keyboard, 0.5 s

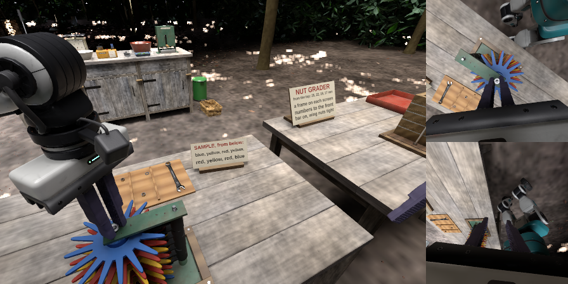R 300 269 166, -49 87 -9, 18 0 -98, 50. L -172 306 205, 0 100 0, -38 0 -92, 14. Base. Camera 533, 0 55 83, 100 0 0

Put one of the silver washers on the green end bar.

L> f4 z10
